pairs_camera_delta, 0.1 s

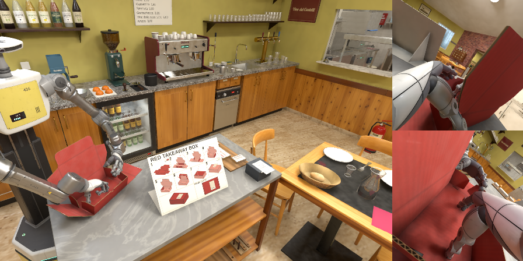R -530 355 1195, -1 86 51, 43 -46 78, 104, tips 9 -10 133, 26 112 135, 7 112 135, -11 43 71. L -516 235 1282, -44 64 -63, -83 -2 56, 104, tips 6 33 122, 25 -118 132, 7 -117 133, -7 -118 128. Base. Camera 1723, 3 -87 -49

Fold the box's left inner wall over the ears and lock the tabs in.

R: position x=-1 y=+5 z=+3 rotation rx=-0.3 ry=-0.2 rz=+0.6 thumb thumb_x=+0 thumb_y=+2 thumb_z=+1 index index_x=+0 index_y=+0 index_z=+0 middle middle_x=+0 middle_y=+1 middle_z=+0 ring ring_x=+0 ring_y=+0 ring_z=+0 | L: position x=+1 y=+6 z=+2 rotation rx=+0.9 ry=-0.7 rz=+2.0 thumb thumb_x=+0 thumb_y=-1 thumb_z=+0 index index_x=+0 index_y=+8 index_z=+3 middle middle_x=-1 middle_y=+7 middle_z=+2 ring ring_x=-4 ring_y=+7 ring_z=+3 | base forward=+0 left=+0 turn_left=+0.0
